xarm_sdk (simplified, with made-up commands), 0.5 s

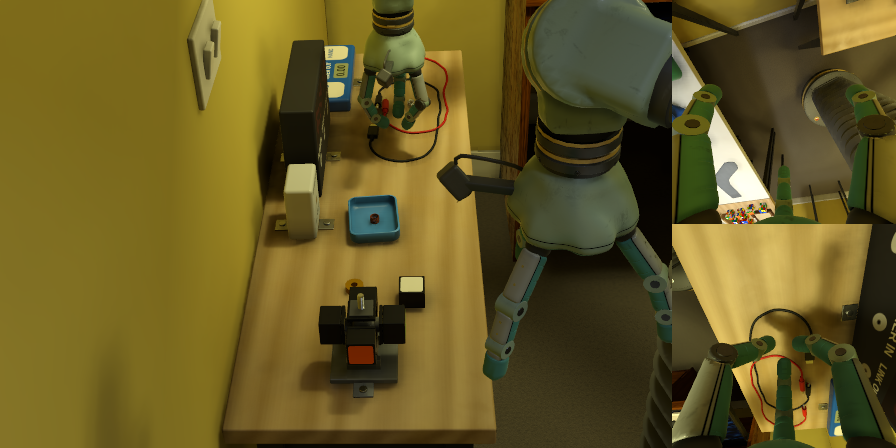R 464 -499 61, 0 0 -100, 60 -80 0, 24, tips 0 -20 147, 17 10 146, -17 10 146. L 512 228 306, 0 0 -100, 0 -100 0, 142, tips 0 82 147, 71 -41 147, -71 -41 147. Camera 783 786 862, -13 -79 -60, -97 21 -7
right.set_servo_cartesian([463.5, -499.2, 60.7, -179.9, -0.3, 36.6])
right.set_gripper_position(141)
right.move_thumb(0.0, -19.9, 146.5)
right.move_index(16.9, 9.7, 146.2)
right.move_middle(-17.1, 10.2, 146.5)
left.set_servo_cartesian([511.9, 227.9, 305.9, -179.9, 0.1, 0.0])
left.set_gripper_position(850)
left.move_thumb(0.0, 82.0, 146.6)
left.move_index(71.1, -41.1, 146.5)
left.move_middle(-71.1, -41.0, 146.5)

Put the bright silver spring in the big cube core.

right.set_servo_cartesian([412.1, -608.0, 57.7, -179.9, 0.0, 30.3])
right.set_gripper_position(142)
right.move_thumb(0.0, -20.2, 145.8)
right.move_index(16.9, 9.9, 146.1)
right.move_middle(-17.2, 10.4, 146.4)
left.set_servo_cartesian([511.9, 227.9, 305.9, -180.0, 0.1, 0.0])
